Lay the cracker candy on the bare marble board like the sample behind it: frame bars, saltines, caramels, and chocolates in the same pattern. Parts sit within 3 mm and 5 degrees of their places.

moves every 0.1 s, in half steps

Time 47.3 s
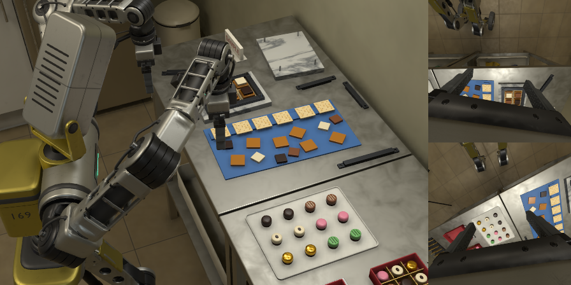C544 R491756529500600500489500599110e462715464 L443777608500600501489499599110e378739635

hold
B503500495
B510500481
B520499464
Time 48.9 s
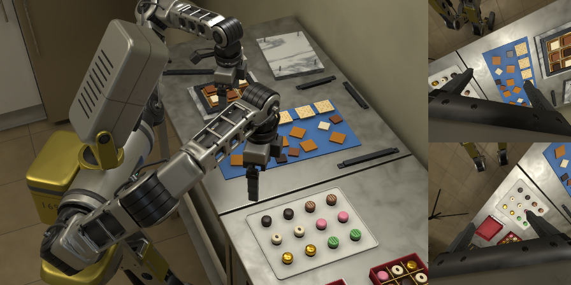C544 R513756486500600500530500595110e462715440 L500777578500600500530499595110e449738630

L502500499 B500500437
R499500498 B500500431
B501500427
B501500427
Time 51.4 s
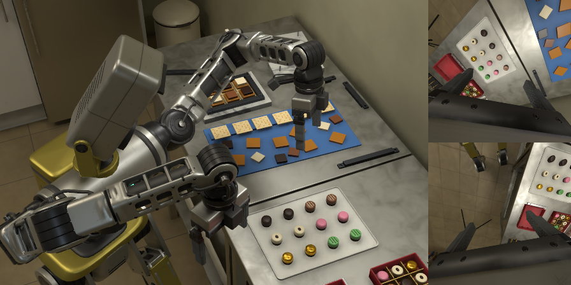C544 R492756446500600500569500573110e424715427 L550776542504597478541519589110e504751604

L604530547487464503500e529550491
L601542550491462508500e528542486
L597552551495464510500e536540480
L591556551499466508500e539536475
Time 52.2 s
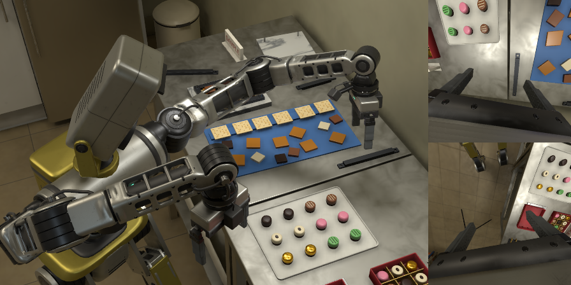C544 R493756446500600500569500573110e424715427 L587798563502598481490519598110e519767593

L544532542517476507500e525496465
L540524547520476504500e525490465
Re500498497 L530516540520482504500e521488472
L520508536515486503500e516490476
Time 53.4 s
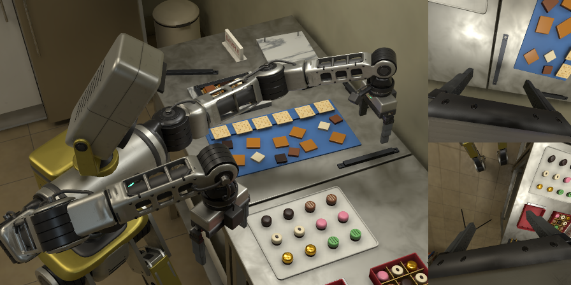C544 R492756446500600500569500573110e424714426 L596802576500600500469500595110e526764583

L500554500500500500460
L498576501500500500460
L500584500500500500460
L500576500500500500460
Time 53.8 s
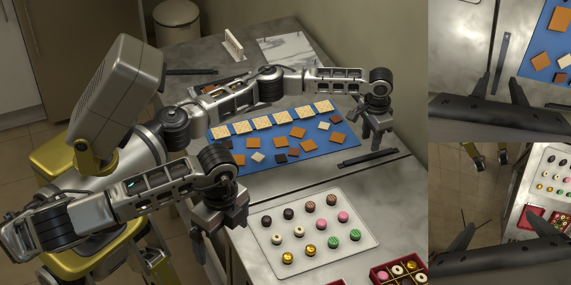C544 R492756446500600500569500573110e424714426 L596819576500600501469499595031e525767585

L499558498
L500532500
L500510500
hold
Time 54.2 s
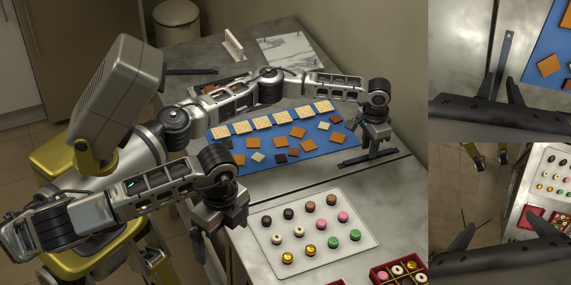C544 R493756446500600500569500573110e424714426 L596825576500600500469500595030e524769585

L500500500
hold
hold
L503512500
L503522500
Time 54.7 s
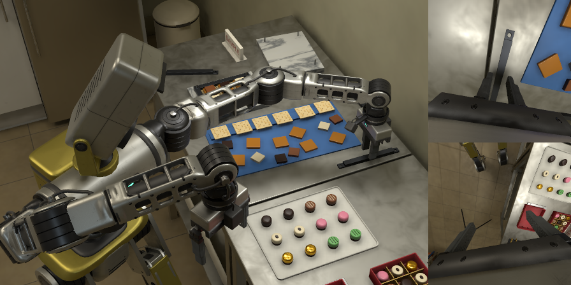C544 R492756446500600500569500573110e424714426 L596827576500600500469500595030e525769585

L503526500
L501524502
L500522500
L500516500
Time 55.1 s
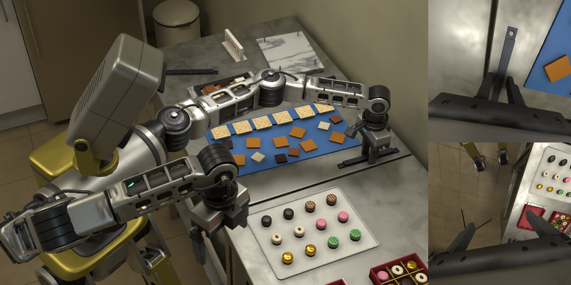C544 R492756446500600500569500573110e424714426 L596832576500600500469500595030e525771584

L500508500
hold
L500508500498498501500
hold
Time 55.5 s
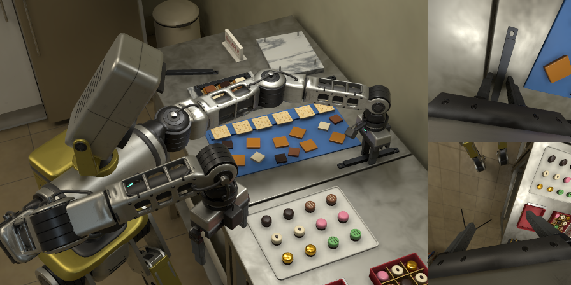C544 R492756446500600500569500573110e424714426 L596832576500600500468500595030e525771584

hold
L500508500500500500470
hold
hold
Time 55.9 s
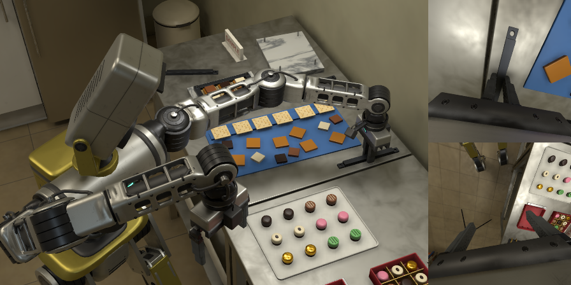C544 R492756446500600500569500573110e424714426 L596832576500600500468500595015e525771584

hold
L500504500
L500484500
L500460500
L500436500
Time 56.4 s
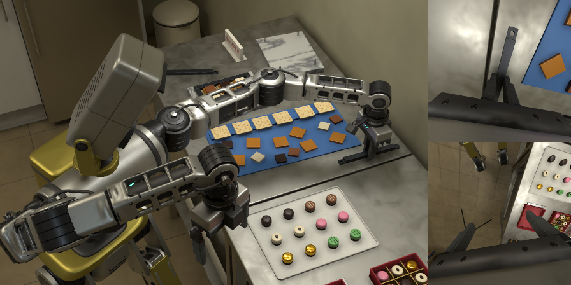C544 R493756446500600500569500573110e424714426 L596826576500600500468500595015e525770585

L499424498
L490422498
L480428496
L474440494
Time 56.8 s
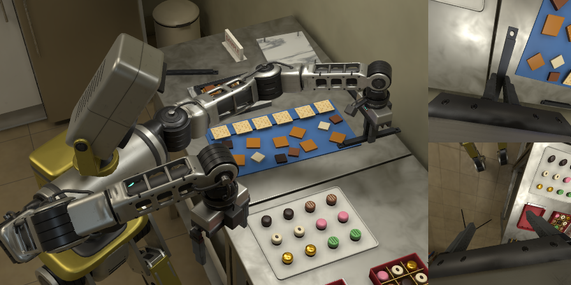C544 R493756446500600500569500573110e424714426 L594810575500600500468500595015e524767587

L471456494
L480478496
hold
hold
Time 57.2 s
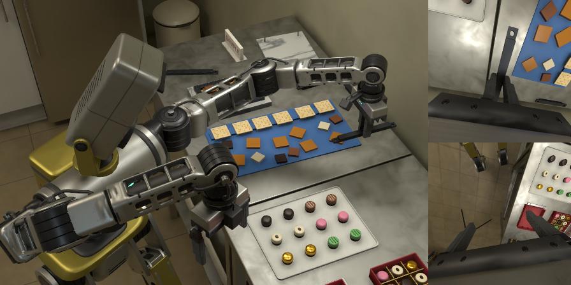C544 R493756446500600500569500573110e424714426 L590806574500600500468500595015e521766590

hold
hold
L500498500 B496500495
B488500487
B479500477
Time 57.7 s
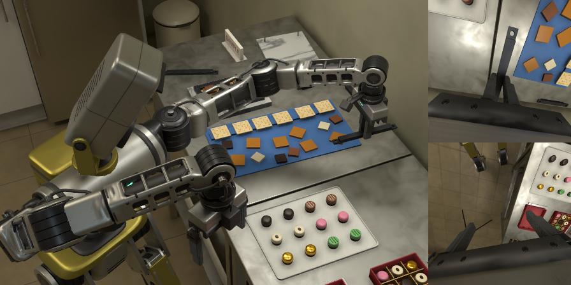C544 R490756446500600500570500571110e421714428 L590806573500600500470500595015e521766589

R496498501 L497498500 B471501468
B463502459
L502500499500502500500 B456502451
B450502444
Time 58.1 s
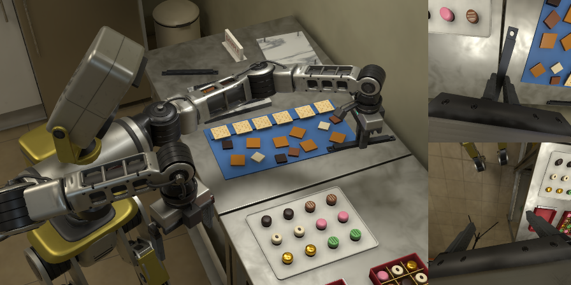C544 R471756449500600500578500562110e400714439 L586806562500600500482500598015e519766587

L499498498 B445503438
R497500500 B440504433
B436504428
B433505425
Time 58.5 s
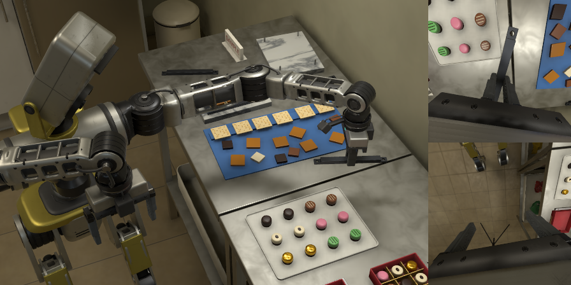C544 R439756459500600500589500545110e368714463 L575806546500600500503500600015e515766584

B432505423
B431505423
B432505423
B433505425
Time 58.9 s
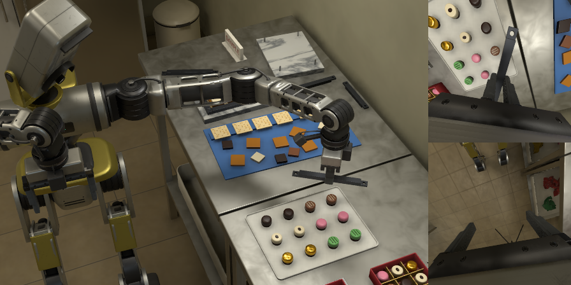C544 R406756479500600500597500523110e338714499 L559806531500600500527500596015e510766581

B435504427
B439504431
B444504436
B449503442
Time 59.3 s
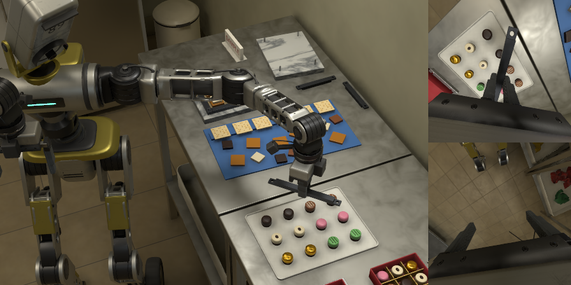C544 R382756502500600500600500501110e320714537 L542805521500600500547500588015e505766581

B454502449
R502500499 B461501457
L501500502 B469501465
B477501474
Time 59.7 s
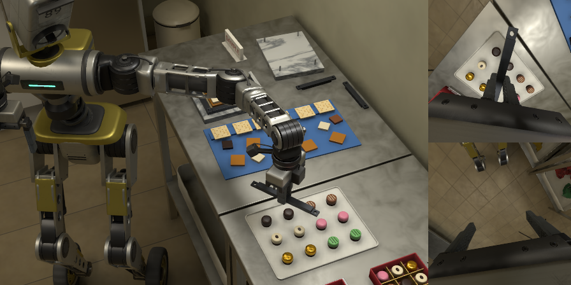C544 R369756520500600499599500488110e312714563 L530805517500600500558500581015e502766581

B485500483
R502500499 L503500500 B493500492
B499500502
B501500513
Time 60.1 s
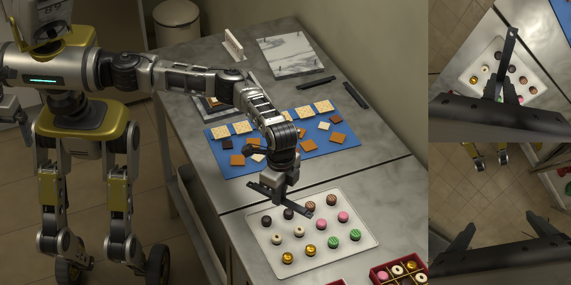C544 R367756524500600500599500485110e312714569 L528806516500600500561500579015e501766581

L500500500 B501500523
R501500502 L500498503 B500500532
L501500504 B499500541
R503500500 B499500550
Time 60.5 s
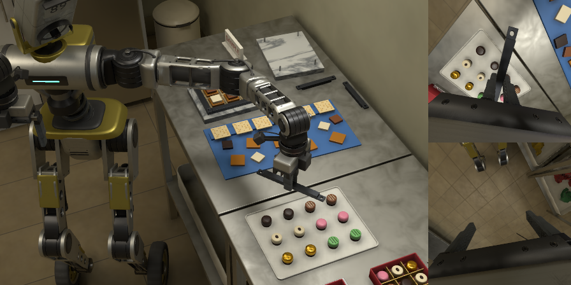C544 R376756523500600500600500494110e317714563 L537806531500600500553500585015e505766594

L501500502498498501500 B500500558
L501500502 B500500564
L501500502500500500500 B500500570
B500500574
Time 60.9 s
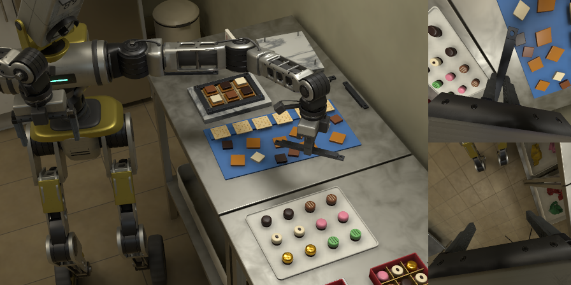C544 R396756525500600500599500514110e331714552 L553806564500600500535500594015e508766619

B500500577
B500500578
R500500500 B500500578
B500500577
